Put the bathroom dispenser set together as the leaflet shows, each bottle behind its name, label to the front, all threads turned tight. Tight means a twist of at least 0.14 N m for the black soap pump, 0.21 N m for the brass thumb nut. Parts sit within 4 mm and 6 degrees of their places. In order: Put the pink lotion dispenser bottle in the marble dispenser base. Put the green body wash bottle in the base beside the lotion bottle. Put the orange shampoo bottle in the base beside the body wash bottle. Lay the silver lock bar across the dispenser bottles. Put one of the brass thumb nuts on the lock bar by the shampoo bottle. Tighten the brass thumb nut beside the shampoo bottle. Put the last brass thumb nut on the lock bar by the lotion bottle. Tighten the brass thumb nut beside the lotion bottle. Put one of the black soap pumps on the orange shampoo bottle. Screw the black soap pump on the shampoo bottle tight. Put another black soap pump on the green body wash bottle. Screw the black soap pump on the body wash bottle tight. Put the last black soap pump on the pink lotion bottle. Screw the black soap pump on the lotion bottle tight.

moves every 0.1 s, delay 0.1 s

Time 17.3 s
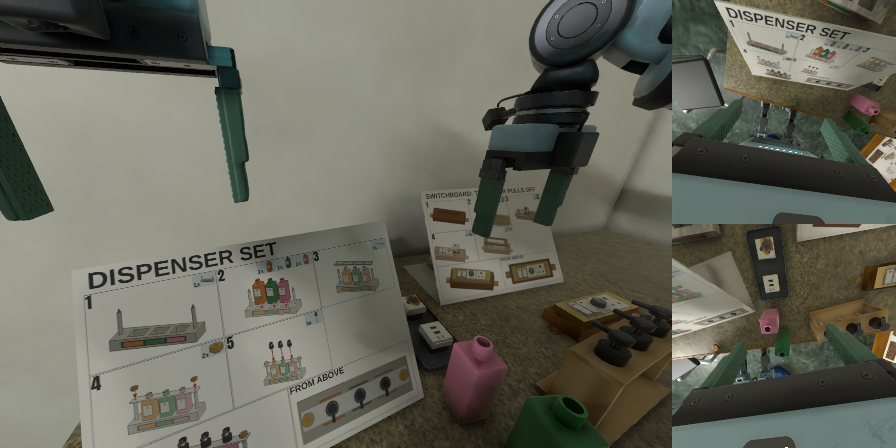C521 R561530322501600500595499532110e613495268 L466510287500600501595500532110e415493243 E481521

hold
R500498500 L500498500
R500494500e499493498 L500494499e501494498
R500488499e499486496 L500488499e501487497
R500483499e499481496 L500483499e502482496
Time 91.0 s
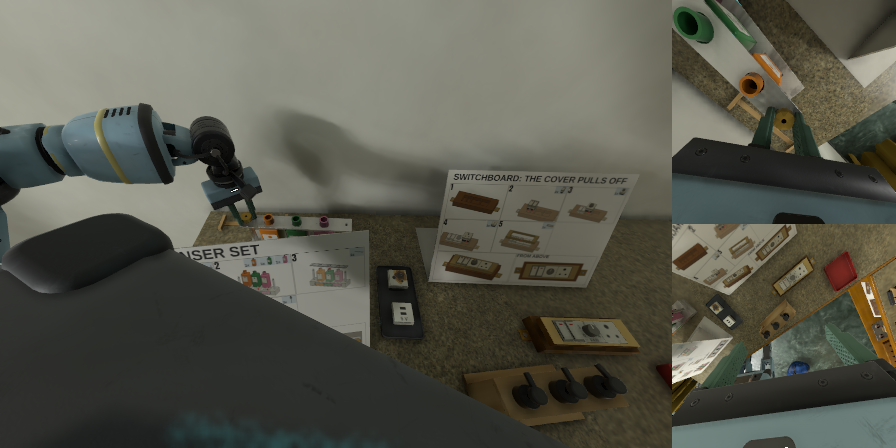C549 R619523275501600500590499457110e611483200 L441609347500600499407500463025e377541307 E525550

L500501500500558499500
L500501500499558499500
L501501500499558499500
L501501500499558499500
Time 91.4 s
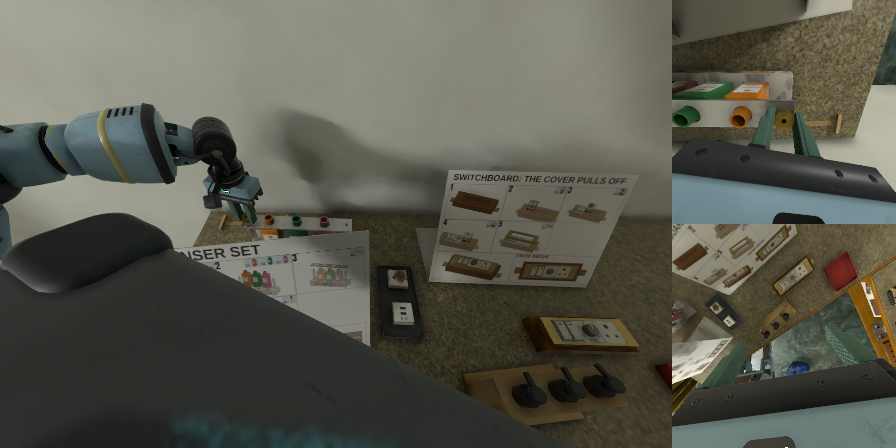C549 R619524276501600500590499457110e611483200 L441610347499600499412500547025e378541308 E525550

L501501500499558499500e501498501
L501501500499558499500
L501501500499558499500
L501501500499558499500
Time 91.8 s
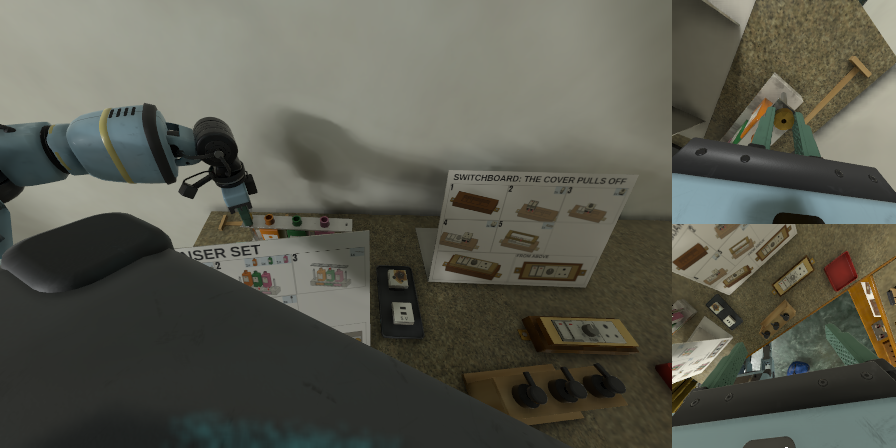C549 R619524276501600500590499457110e611483200 L441610348498600500478499598025e378541308 E525550

L501501499499557499500
L501501499499558499500e500498500
L501501499498558499500
L501501499498558500500
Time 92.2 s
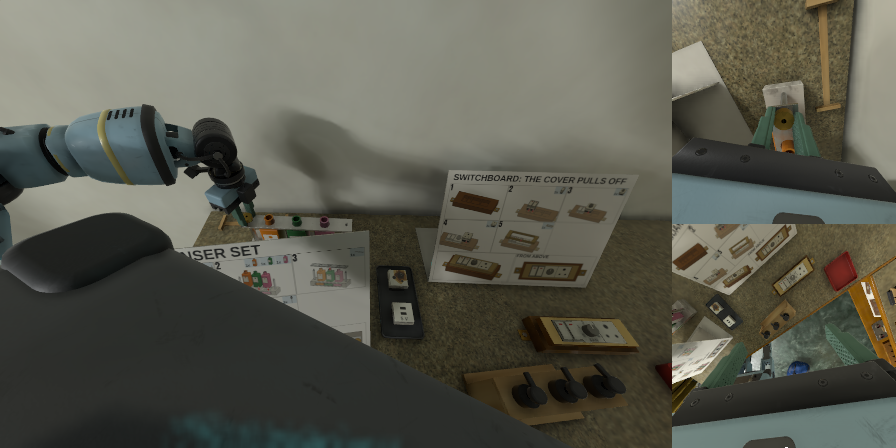C549 R619524275500600499590499457110e611483200 L441610347498600502559500580025e377541307 E525550

L501501499499558500500
L501501499499558500500
L501501499499558500500e500498500
L501501499499558500500
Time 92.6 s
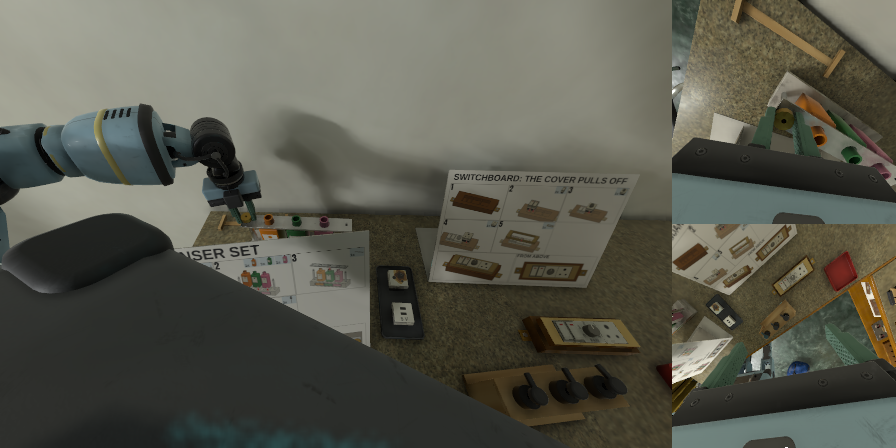C549 R619523275501600500590499457110e611483200 L441610347500600502600500507025e377541307 E525550

L501501499499556500500
L500501499499548500500
L500501499499537500500
L500501499499521500500
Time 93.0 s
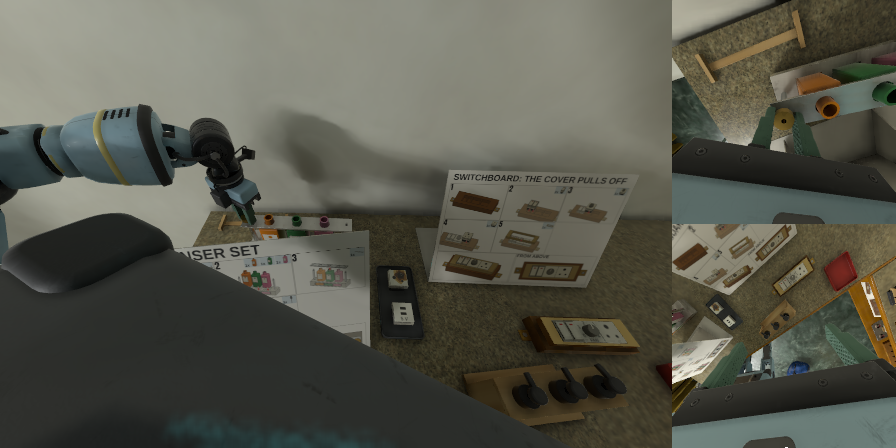C549 R619523275500600500590499457110e611483200 L441610347501600502577501437025e377541306 E525550

L500501499499507500512
hold
hold
hold
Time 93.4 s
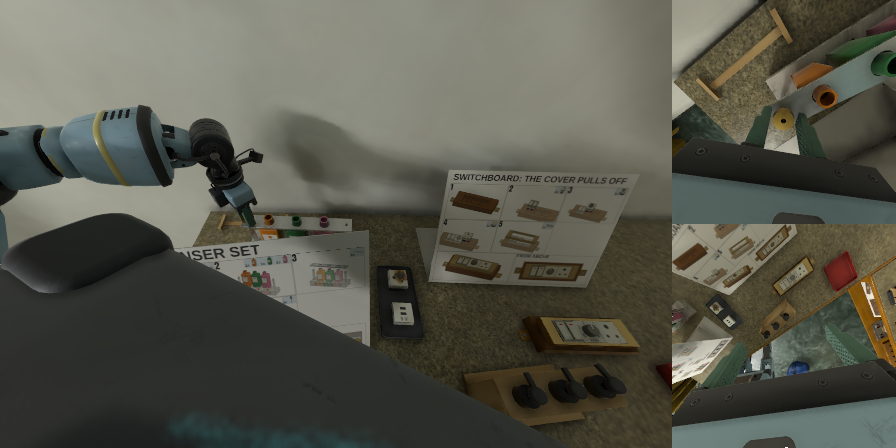C549 R619523275500600500590499457110e611483200 L441610347501600501569501428037e377541306 E525550

L500500500500497500500
L500500500500484500500
L500500500500469500500e501497501
L500500500499455501500
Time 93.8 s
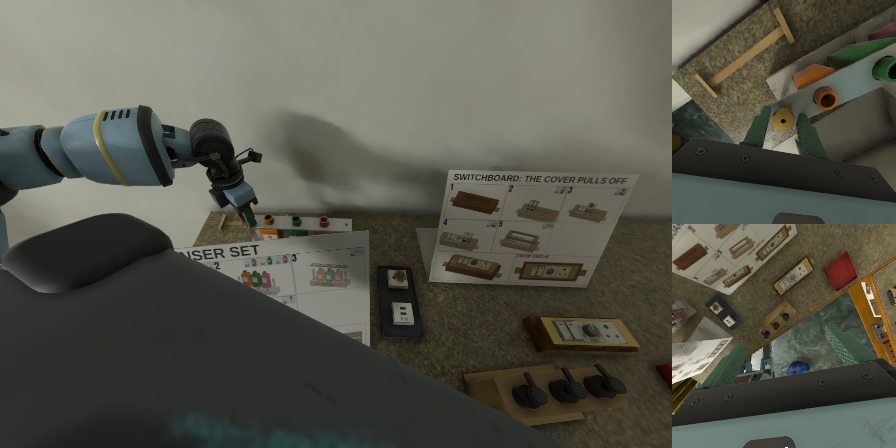C549 R619523275501600500590499457110e611483200 L441610347501600501580500440037e377541306 E525550

L500499500499447500500
L500500500500443500500
L500500500500443500500
L500500499500443501500e501498501
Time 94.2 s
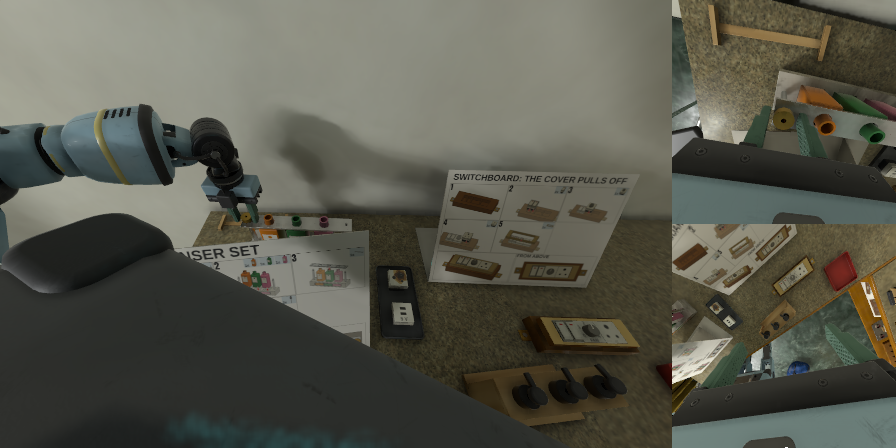C549 R619523275501600500590499457110e611483200 L441610347500600501599500514037e377541307 E525550

L500499500500443501500
L501499501500442500500
L500501500500442500500
L500500500501443500500e500499500
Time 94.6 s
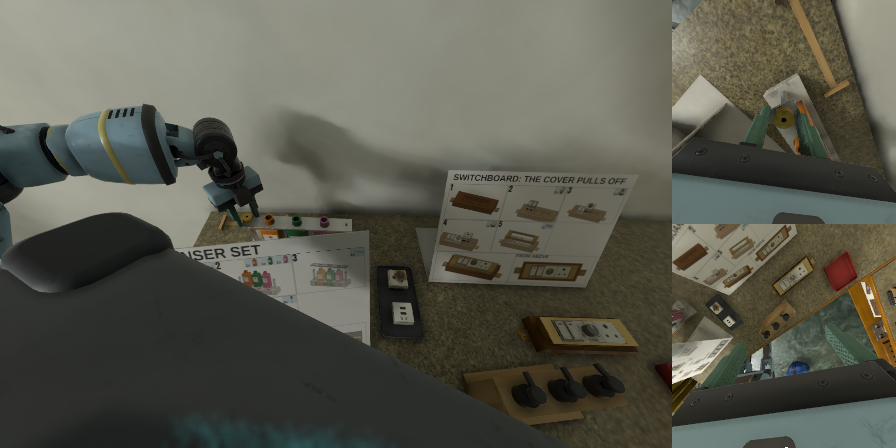C549 R619524276500600500590499457110e611483200 L442610347499600500554500584037e378541307 E525550

L500501499500443500500
L500500500500442500500
L499500500500441501500
L500500500500440501500e501498501
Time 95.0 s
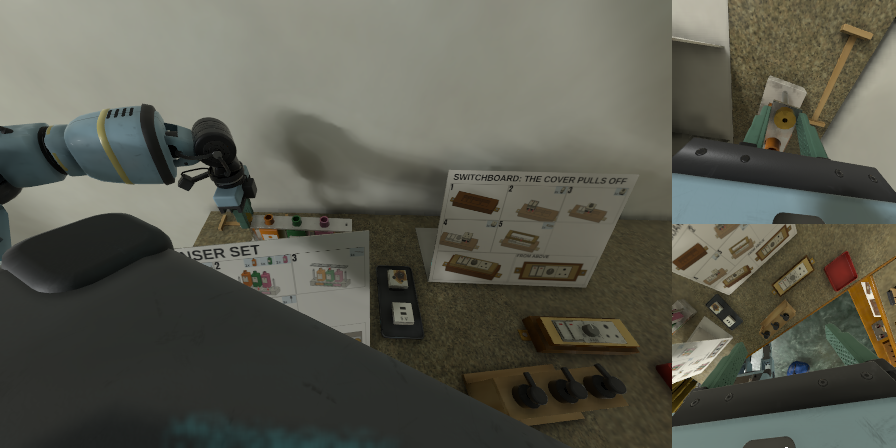C549 R619524276501600500590499457110e611483200 L442610347500600500483500599037e377541307 E525550

L500500500500440501500
L500499501501440500500
L500500500500442500500
L500500500500443500500
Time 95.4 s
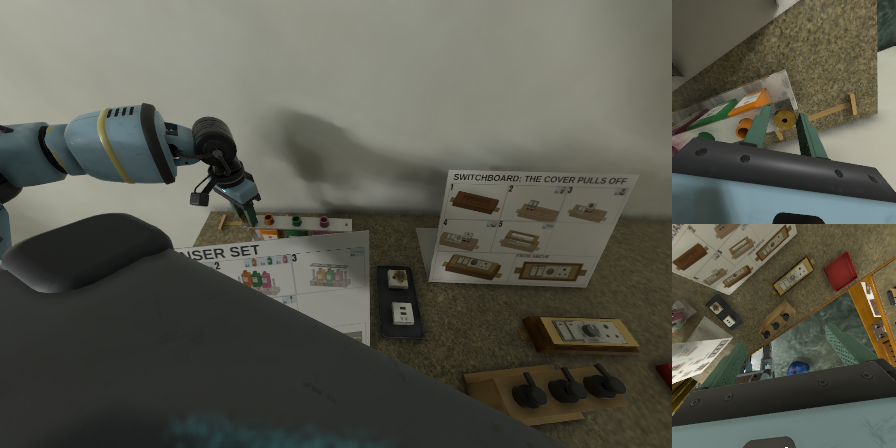C549 R619524276500600500590499457110e611483200 L441610347500600500408500539037e377541307 E525550

L500501500500442501500e501498501
L500501500500442501500
L501499500500443501500
L500500499500443501500
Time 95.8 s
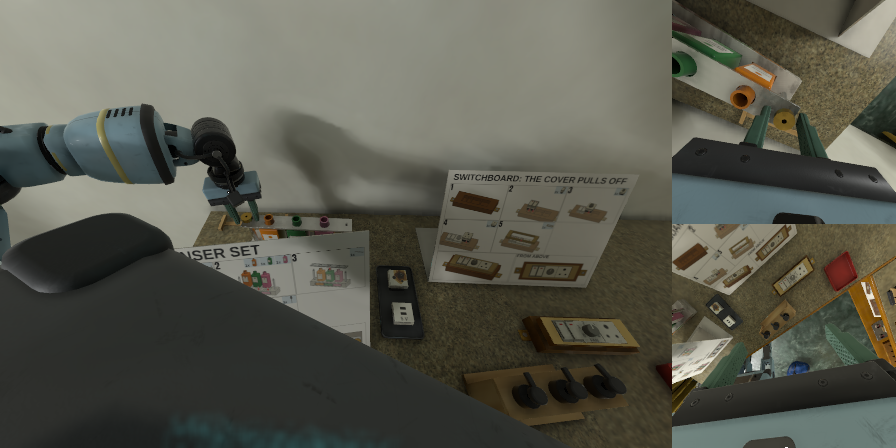C549 R619524276500600500590499457110e611483200 L442610347500600499410500456037e377541307 E525550

L500500500500443500500
L499500500500444500500e499498499
L500500500500451500500
L501500500500462501463
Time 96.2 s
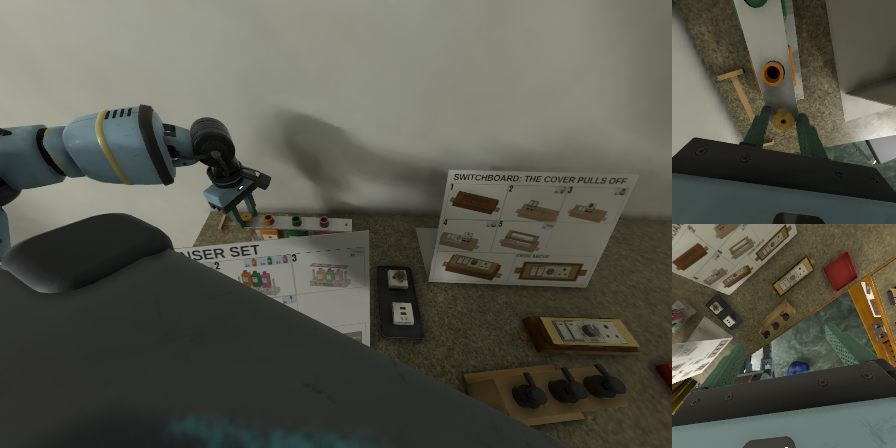C549 R619523275501600500590499457110e611483200 L441610347501600500472500404037e377541307 E525550

L500501500500479501500
L500500500500493500500
hold
hold
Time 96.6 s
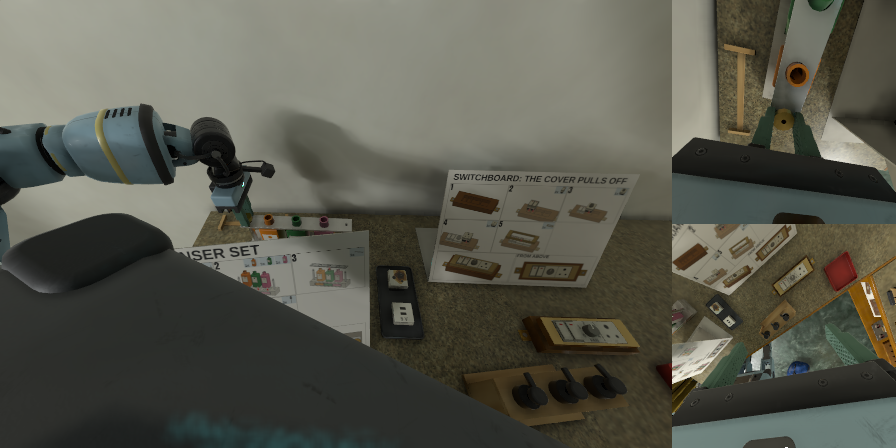C549 R619523275501600500590499457110e611483200 L442610347501600500499500400025e377541307 E525550

hold
L500500500500516500500
L500500500500533500500
L500501500500546499500
L500501500500554499500
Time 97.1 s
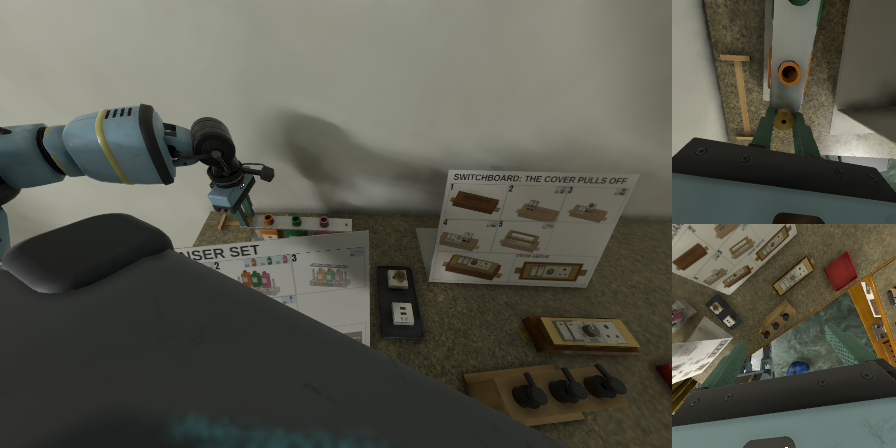C549 R619523275501600500590499457110e611483200 L442610347500600500467500406025e377541307 E525550

L500501500499557499500e501497501
L500501500499557499500
L500501500500557499500
L500501500500557499500
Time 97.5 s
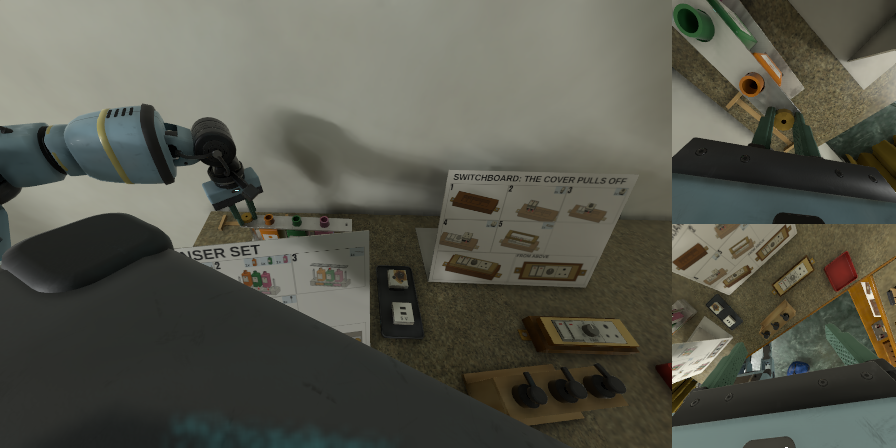C549 R619524276501600500590499457110e611483200 L442610347500600499408500461025e378541307 E525550

L500501500500559499500
L500501500499560499500e501498501
L500501500499560499500
L501501500499561499500
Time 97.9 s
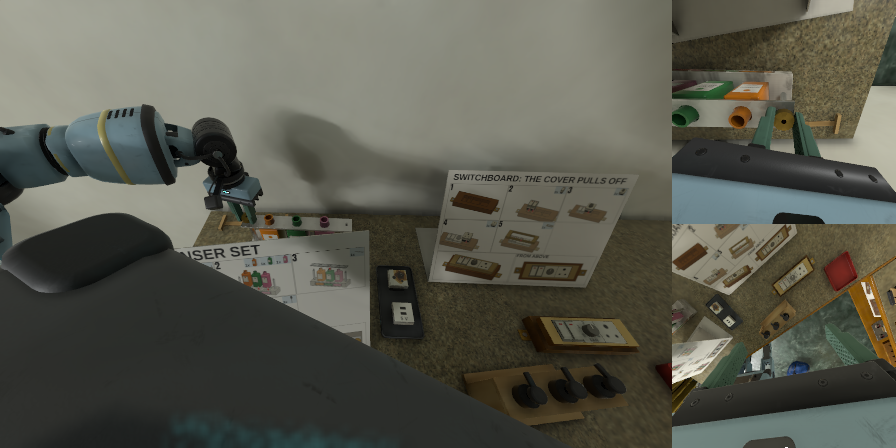C549 R619524276501600500590499457110e611483200 L441610347499600499411499546025e378541307 E525550

L501501500499561499500
L501501500499560499500
L501501500499559499500e500498500
L501501500499558499500
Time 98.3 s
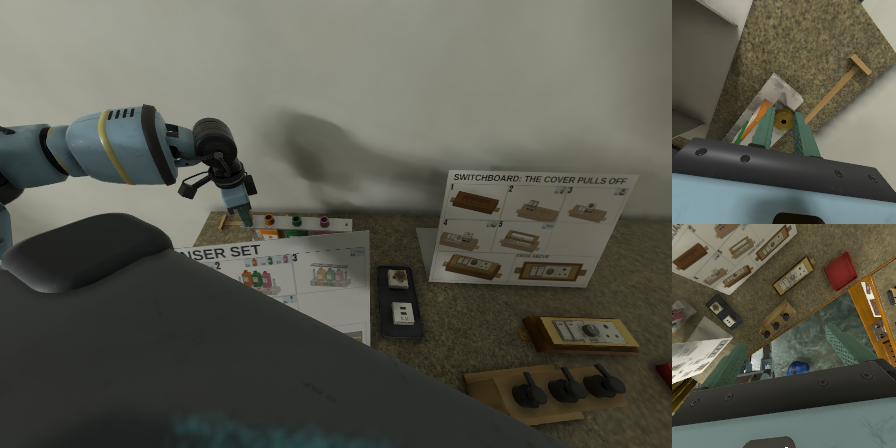C549 R619524276501600500590499457110e611483200 L441610347498600501481499598025e378541307 E525550

L501501500499558499500
L501501500499558499500
L501501499499558499500
L501501499499557500500e501497501
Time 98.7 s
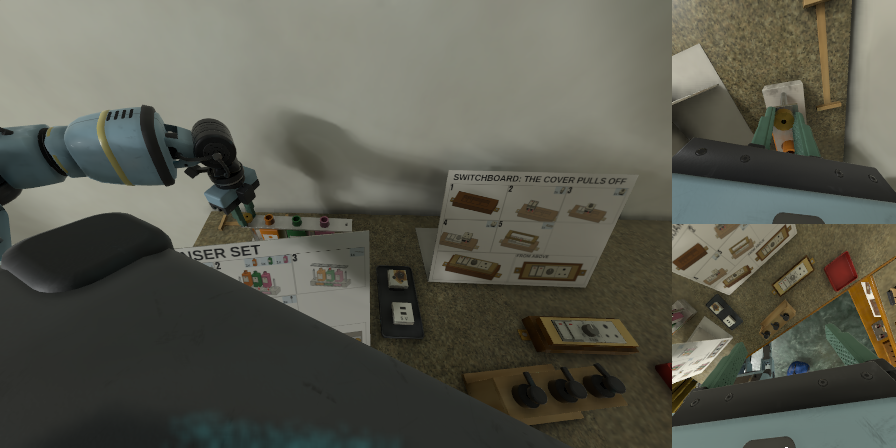C549 R619524276500600500590499457110e611483200 L441610348499600502561499579025e377542307 E525550

L501501499499557500500
L501501499499558500500
L501501499499558500500
L501501499499558500500
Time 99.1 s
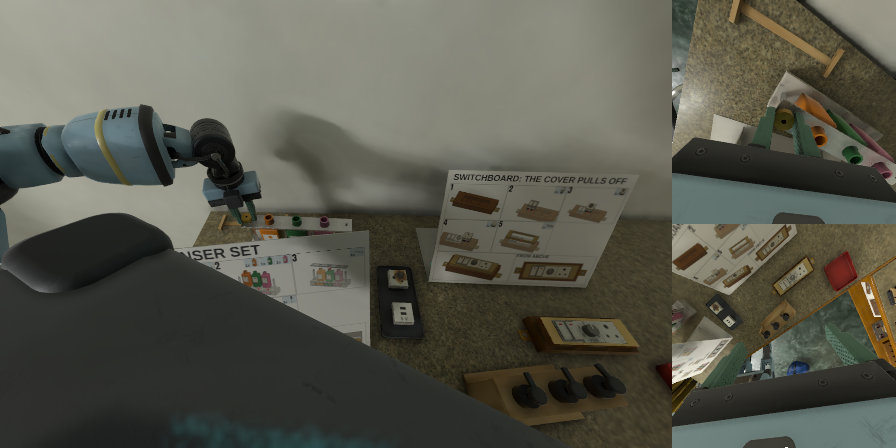C549 R619524276501600500590499457110e611483200 L441610348500600502600500505025e377541306 E525550

L501501499499555500500
L500501499499548500500e501497501
L500501499499537500500
L500501499499520500500
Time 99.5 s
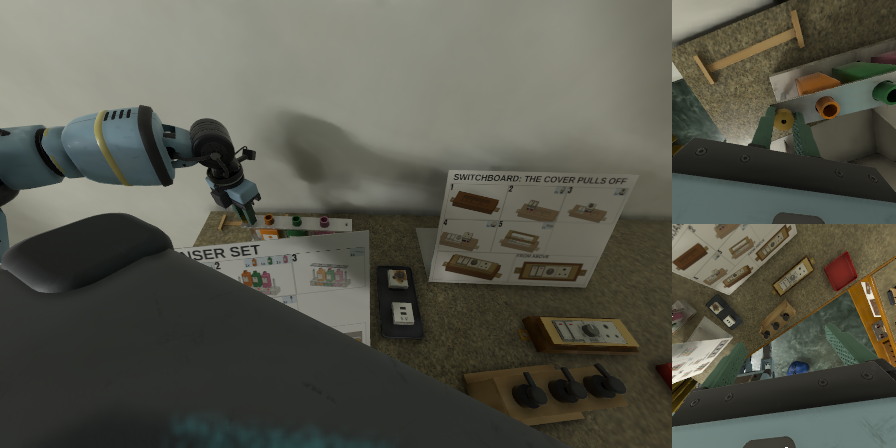C549 R619524276500600500590499457110e611483200 L442610348501600502576500435025e377541306 E525550

L500501499499506500512
hold
hold
hold
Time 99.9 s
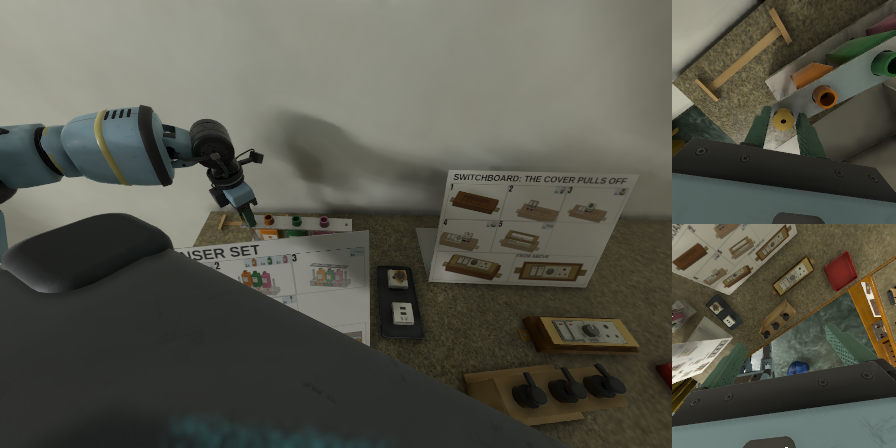C549 R619524276501600500590499457110e611483200 L442610347501600501569500427037e377541307 E525550

L500500500500495501500
L500500500500481501500
L500500500500466500500
L500499500500453500500
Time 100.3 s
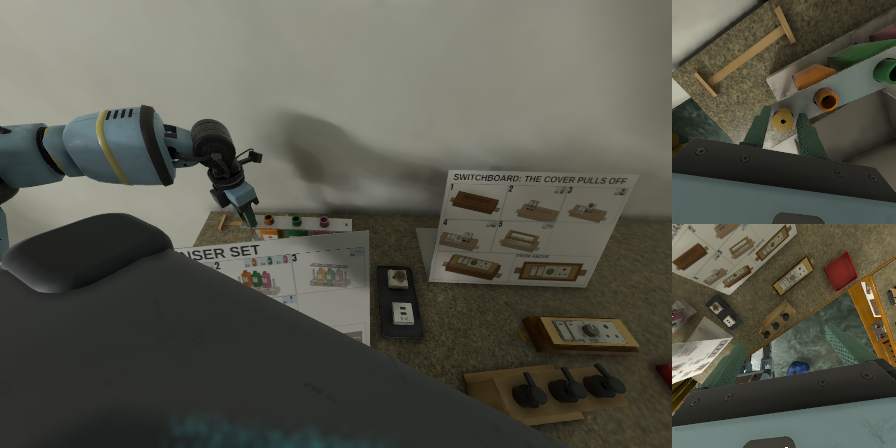C549 R619524276501600500590499457110e611483200 L442610347500600501581500442037e377541307 E525550

L499499500500446500500
L500500499500443501500e502498502
L500500500500442501500
L500499500500443500500
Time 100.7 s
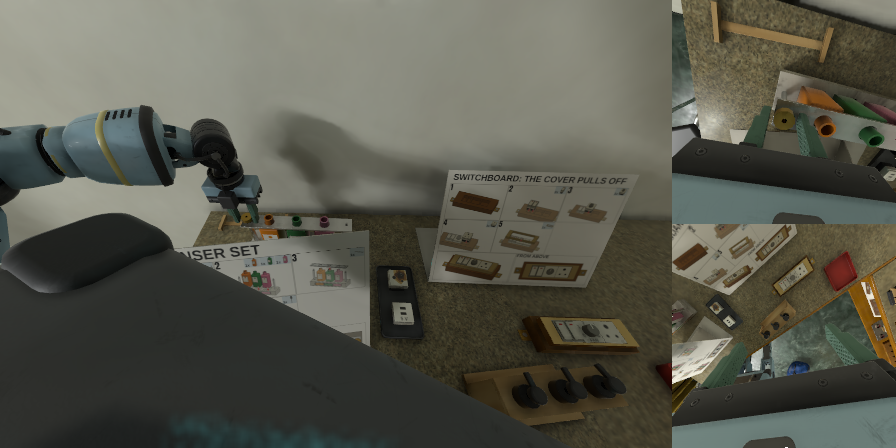C549 R619524275501600500590499457110e611483200 L442610347499600501598500518037e378541307 E525550

L499500500500443500500
L500500500500443500500
L501500500500443500500e501498501
L500500500500442500500
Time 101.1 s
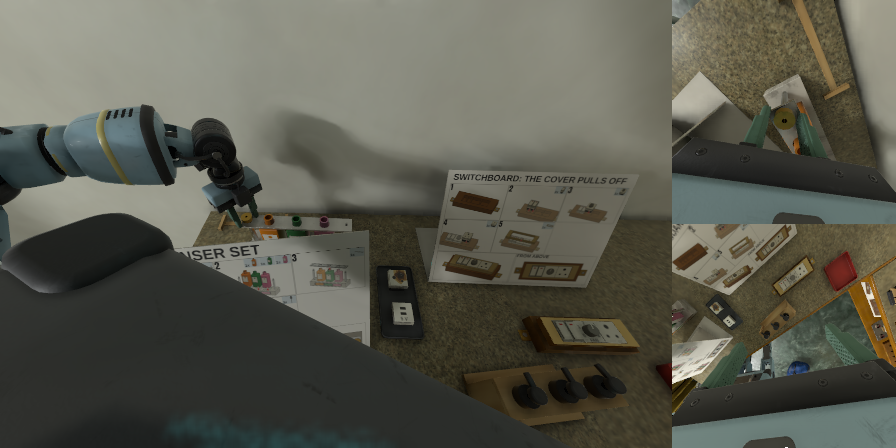C549 R619523275501600500590499457110e611483200 L441610347500600500551500586037e378541307 E525550

L500500500500442501500
L500501500500443501500
L500500500501443500500
L500500500501443500500e499498499
